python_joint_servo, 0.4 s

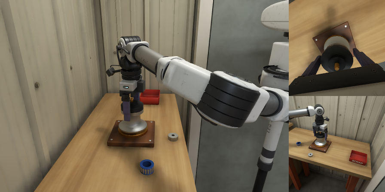R joints -43 106 77 104 72 98 -48, 704 -95 950, 1 -1 -100, -28 -96 0, 100. Torso joints 525. Camera 679 551 1249, -3 -93 -35, -100 3 -1
arm.servo_j([-0.751, 1.845, 1.347, 1.809, 1.254, 1.705, -0.830])
arm.gripper.move(0.100)
torso.move(0.525)

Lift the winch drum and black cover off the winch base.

arm.servo_j([-0.753, 1.845, 1.347, 1.809, 1.254, 1.705, -0.828])
arm.gripper.move(0.056)
